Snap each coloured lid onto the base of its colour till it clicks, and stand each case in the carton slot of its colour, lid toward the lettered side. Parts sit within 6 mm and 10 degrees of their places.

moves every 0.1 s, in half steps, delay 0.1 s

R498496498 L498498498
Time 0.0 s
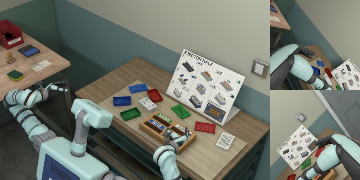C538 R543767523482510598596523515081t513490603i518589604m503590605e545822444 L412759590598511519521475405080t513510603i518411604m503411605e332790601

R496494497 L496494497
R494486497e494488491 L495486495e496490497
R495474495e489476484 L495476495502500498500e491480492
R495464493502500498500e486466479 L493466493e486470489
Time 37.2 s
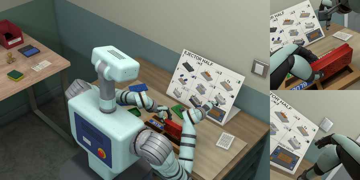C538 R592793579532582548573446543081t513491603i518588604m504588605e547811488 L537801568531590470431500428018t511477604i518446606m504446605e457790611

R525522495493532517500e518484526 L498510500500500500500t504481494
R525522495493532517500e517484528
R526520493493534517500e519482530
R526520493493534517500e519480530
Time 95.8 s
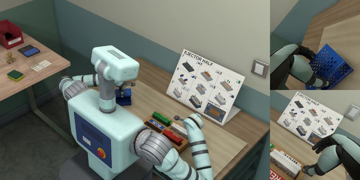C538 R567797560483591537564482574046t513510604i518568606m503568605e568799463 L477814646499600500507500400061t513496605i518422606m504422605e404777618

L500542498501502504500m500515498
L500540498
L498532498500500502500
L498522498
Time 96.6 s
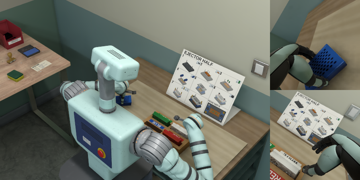C538 R567797560483592537564482574046t513510604i518568606m503568605e568799463 L477827646496600500507500400060t512495605i518422606m503422605e405783615

hold
hold
L498500498
L498508498
L500510498
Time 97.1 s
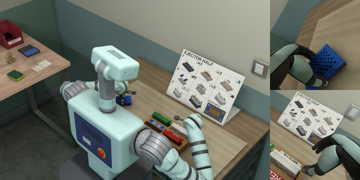C538 R567797560483591537564482574046t513510604i518568606m503568605e568799463 L477827646496600500507500400060t512495605i518422606m503422605e405783615

L498512498
L498512498
R500498500 L498512500
hold
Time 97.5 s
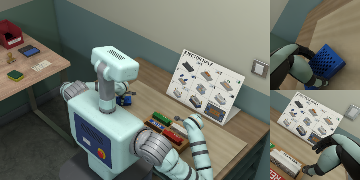C538 R567797560483591537564482574046t513510604i518568606m503568605e568799463 L477828646496600501507501400060t511495605i517422606m503422605e405784615

L498512498
Lt504461491i500526498
hold
hold
R494496509500498498500 L498502498t504467494i499522499m500513499
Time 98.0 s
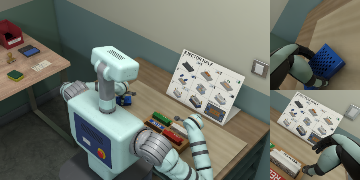C538 R567797560483591537564482574046t513510604i518568606m503568605e568799463 L477828646496600501507501400060t511495605i518422606m503422605e406784615

R490494519503494496500 L498492498t504470495i499520499m500511499
R483490536507488493500 L498472500t504473496i499518500
R474486550510482488500 L502450498498500498500t502475497i500516500m501509499
R469482559513478484500 L513440496492502497500t501476497
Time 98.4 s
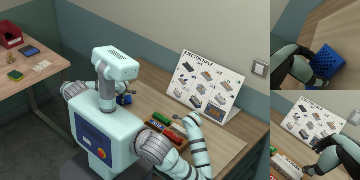C538 R565796566485591539558477578046t513510604i518568606m503568605e568799466 L477825646496600500507500400061t514496605i517422606m503422605e405783615

R465480567517474485500 L525440496487504494500t500477498m501508500
R465482571517474485500 L541448497481506490500t500478498i500515500
R464482573517474485500 L556458496476508487500i500514500
R464482573517474485500 L566464496470508486500t500479498
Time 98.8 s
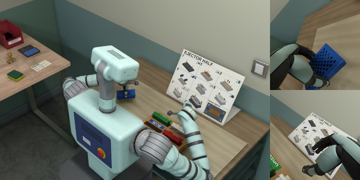C538 R557792582487588546539462584046t513510604i518568606m503568605e568799477 L484813645502599488503488401061t513496605i518423606m504422605e409779619

R464482573517472483500 L568466494468510484500
R466480573515472483500 L566466494470510484500
R465480571515474484500 L566466494470510484500i499513501
R465480571517474485500 L568466494470510484500
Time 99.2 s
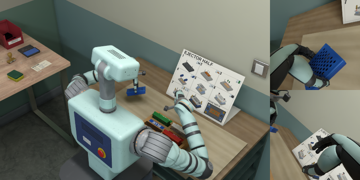C538 R550789599488584553516449584046t513510604i518568606m503568605e569796490 L500806644511593465493466406061t513496604i518423606m504422605e421778623

R465480571517474483500 L568468496470508484500
R467482571517474483500 L568468494470508484500
R467482571517474485500 L566468494472510485500e567496500
R470482564515476486500 L560472495474508485500e564496497
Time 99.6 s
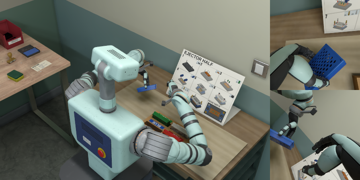C538 R542785616487578561492438578046t513510604i518568606m503568605e570790502 L515800643517581444482446418061t513496604i518422606m504422605e434775625

R474484554512478488500 L552476493478506488500e555494498
R481488537510484492500 L536480494485504491500
R490490521507492495500 L521488496491502494500
R495492505 L509492496
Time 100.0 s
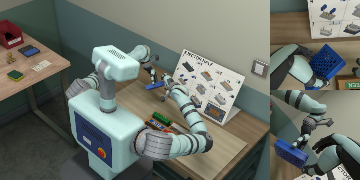C538 R537783627484574565477433571046t513510604i518568606m503568605e571780513 L525795642520570431474436428061t513496604i518422606m504422605e445774625

hold
R499496496 L499496496
hold
R498498498
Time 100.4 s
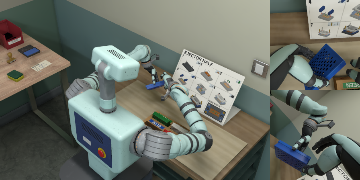C538 R537783627484574565476433570046t513510604i518568606m503568605e571779514 L526795642521569431473436428061t513496604i518422606m504422605e446774625

R497502506
R494508513498500500500
R492516521
R491522525
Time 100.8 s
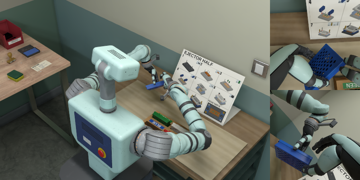C538 R536784630484575565476434571046t513510604i518568606m503568605e570778516 L526795642521569431473436428061t513496604i518422606m504422605e446774625

R494520521500502500500
R496516513t500504500i500497500m500497500
R497510508t500509500i500492500m500492500
R498504502t500513500i500488500m500488500
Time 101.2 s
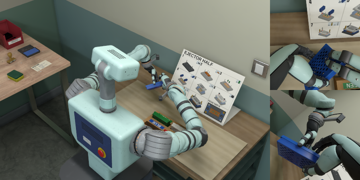C538 R534789635485575565477434571043t513511604i518567606m503567605e567778520 L526795642521569431473436428061t513496604i518422606m504422605e446774625

R500500498t500512500i500487500m500488500
Rt500511500i500488500m500488500
Rt500504500i500493500m500495500
Rt500502499i500497499m501500500
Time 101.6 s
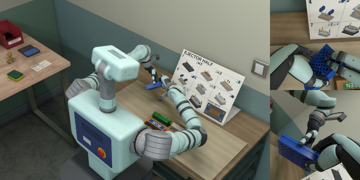C538 R535790635485575565477434571020t513522605i518555606m503555606e566778520 L526795642521569431473436428061t513496604i518422606m504422605e446774625

Rt501509497i500494497m501500498
Rt501516495i499490496m501497498
Rt502519493i499487495m500495497
R499496496t501518494m500494498
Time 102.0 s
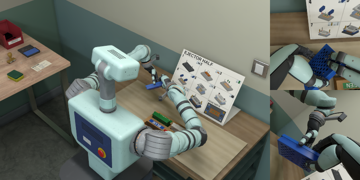C538 R535790635485575565477434571019t513523604i518555606m504555605e566778520 L526795642521569431473436428061t513496604i518422606m504422605e446774625

Rt502518494i500486495m500493498
R499494494
Rm500494498
hold
hold
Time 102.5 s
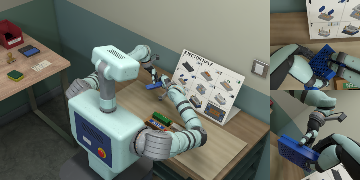C538 R534790635485575565477434571019t513523604i519554605m503555605e566779520 L526795642521569431473436428061t512497604i518423606m503422605e446774625

Lt501482499i500511500m499506499
Lt500493500i500504500m500503500
Lt500501500i500499500m500499500
R499496496
Lt500501500i500498500m500498500
Lt500501500i500498500m500497500
Lt500504500i500495500m500495500
Lt500508500i500493499m500494500
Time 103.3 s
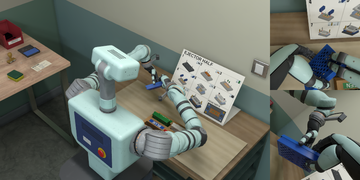C538 R534790635485575565477434571019t513523604i519554605m503555605e566779520 L526795642521569431473436428067t512500604i518420606m504420605e446774625

Ri498487496 Lt500506500m500497500
Li500499500
Ri499487496 Lt501501500i500499500m500499500
L498492500t501503499i500498499m500496500
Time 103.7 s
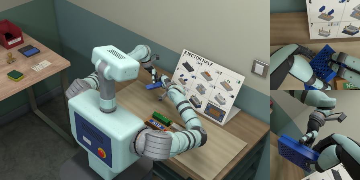C538 R534790635485575565477434571019t513523604i517554605m503554605e566779520 L526795642521569431473436428079t512506604i518414605m504415605e446774625

R499496496 L497488504
R498496491498502502500 L496480513
R497498485497504504500 L492472521t500501500
R495498473494510509500 L491468525
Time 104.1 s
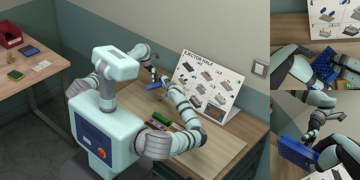C538 R534790635485575564477434572019t513523604i518554606m503554605e566779520 L525793644521569431473436428080t513509603i518415606m504412605e446772626

R493498458490514512500 L491468527
R493500448485520516500 L492472519
R494500442483524517500e477546469 L494482509
R493500440483524517500e489532470 L497490504
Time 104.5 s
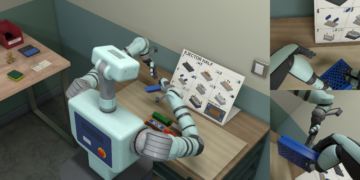C538 R533790627485579560491439578019t513523604i518554606m503554605e562789514 L524787650521569430473436428080t513509604i518415606m504411605e447767628

R493502440483524517500e487528471
R495502440482524519500e484530475 L501496496
R493502440482524519500e496518477
R491502439483524517500e496516479
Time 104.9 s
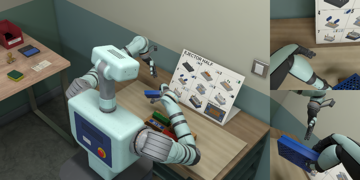C538 R532791614484584552514450585019t513523604i518554606m503554605e558797507 L523786650521569431473436428080t513509604i518415606m504411605e447766628

R492500442483524517500e485520483
R492502442482522519500e493514484
R491504439482522519500e499508486
R491504439480524519500e486514489
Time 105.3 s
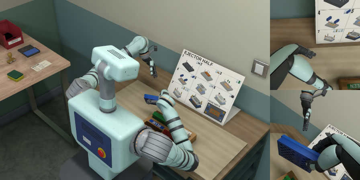C538 R530792601481588544536464586019t513523604i518554606m503554605e556801503 L523786650521569431473436428080t513509604i518415606m504411605e447766628

R493504440480524519500e483514491
R491502439482522519500e494508491
R491502439482522519500e498506491
R494508444483522517500e499504492
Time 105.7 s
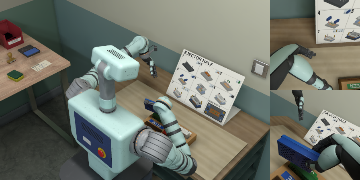C538 R529793588475590537555482582019t513523604i518554606m503554605e554804500 L523786650521569431473436428080t513509604i518415606m504411605e447766628

R493518450483520515500e492510486
R493530460486514512500
R495540473491508506500
R497538485495504503500
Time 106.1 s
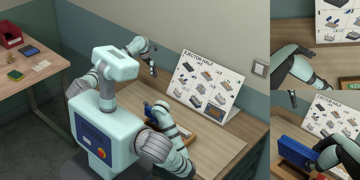C538 R528798577470590530568498573019t513523604i518554606m503554605e552806496 L523786650521569431473436428080t513509604i518415606m504411605e447766628

R499528494e489512480
R501514496
hold
hold
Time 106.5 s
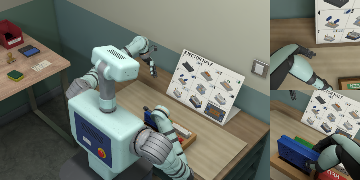C538 R527804576469591529569500572019t513523604i518554606m503554605e550809491 L523786650521569431473436428080t513509604i518415606m504411605e447766628

R498498498
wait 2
R500502498502500500500
R502510500504500501500
R502516500504500501500
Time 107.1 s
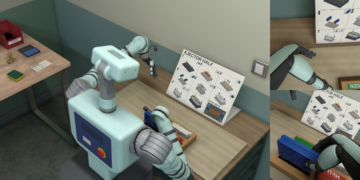C538 R527805576469590529569500572019t513523604i518554606m503554605e550809490 L523786650521569431473436428080t513509604i518415606m504411605e447766628

R502520498504498501500
R500520498
R500522498
R501528496
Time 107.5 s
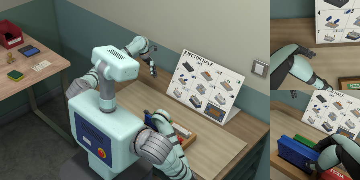C538 R528810576468590531569499573019t513523604i518554606m503554605e552809487 L523786650521569431473436428080t513509604i518415606m504411605e447766628

R501530496
R498524498
R498516498
hold
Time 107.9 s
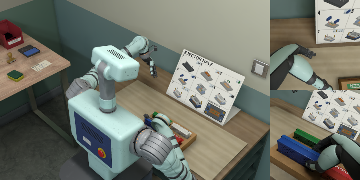C538 R528816576468590531569499573019t513523604i518554606m503554605e552810483 L523786650521569431473436428080t513509604i518415606m504411605e447766628

R500500498
hold
hold
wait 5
R500502498t501513496i499490497m500496498
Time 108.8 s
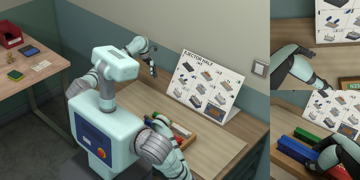C538 R528818576468590531569499573019t513523604i518554606m503554605e552810482 L523786650521569431473436428080t513509604i518415606m504411605e447766628

R500504498t500504499i500497499m500499499
Rt500499500i500501500m500501500
Rt500499500i500502500m500502500
R498498498t500499500i500502500m500502500
Rt500498500i500502500m500503500
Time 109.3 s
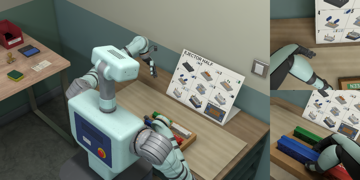C538 R528818576468590531569499573022t513521604i518556606m503556605e552810482 L523786650521569431473436428080t513509604i518415606m504411605e447766628

Rt500494500i500507500m500506500
Rt500492500i500509500m500508501
R500492498m500507500
R500484498m500504500
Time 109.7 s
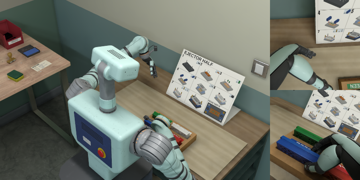C538 R528819576468590531569499573032t513517604i518562606m503561605e552810482 L523786650521569431473436428080t513509604i518415606m504411605e447766628

R498470498
R499456496e500496520
R492446488e498496524
R481440480t500498500i500502499m500503500e485502528
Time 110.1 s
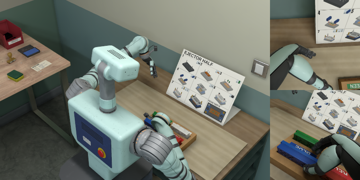C538 R528813576468590531569499573040t513513604i518566606m503565605e552810485 L523786650521569431473436428080t513509604i518415606m504411605e447766628

R471436470t500492500i500508499m500508500e475506528
R463436461t500487500i500513500m500513500e488498532
R459440458t500483500i500517500m500517500e502488535
R461450460t500483499i499514500m500517500e493492537
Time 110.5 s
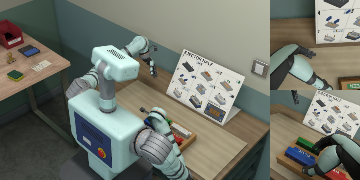C538 R522800570468589532569499573053t513507604i518573605m503572605e548810491 L523786650521569431473436428080t513509604i518415606m504411605e447766628

R471464472e451512525
R483478483i500505499e415528511
R492488488i500503499e438518503
Rt500499500
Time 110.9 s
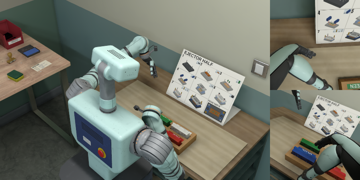C538 R516792565468589532569499573081t513490603i517587605m503589605e538812496 L524786650521569431473436428080t513509604i518415606m504411605e448766628

hold
R502498498
hold
hold
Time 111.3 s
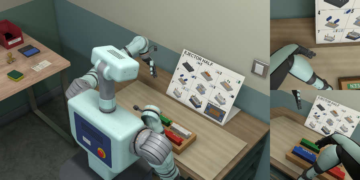C538 R516791564468590531569499573081t513489603i518589604m503589605e536813496 L523786650521569431473436428080t513509604i518415606m504411605e448766628

hold
hold
hold
hold
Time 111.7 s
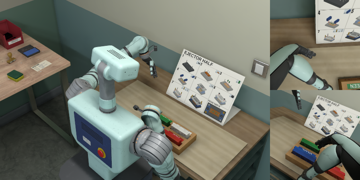C538 R515791564468590531569499573081t513489603i518589604m503589605e536813496 L523786650521569431473436428080t513509604i518415606m504411605e447766628

hold
hold
hold
hold
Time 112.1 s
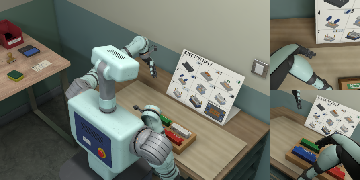C538 R516791564468590531569499573081t513489603i518589604m503589605e536813496 L523786650521569431473436428080t513509604i518415606m504411605e448766628

done
